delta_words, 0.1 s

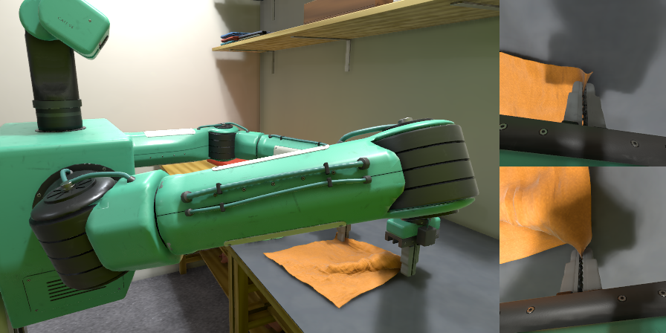R 351 413 694, 1 100 0, 91 -1 42, 3. L 255 422 881, -1 100 0, 91 1 42, 3. Base. Camera 443, 0 25 97, 100 0 0

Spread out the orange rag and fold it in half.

R right 5 up 7 away 19 ccw 3 close 3 L left 5 up 15 away 13 ccw 3 open 3 B500500500
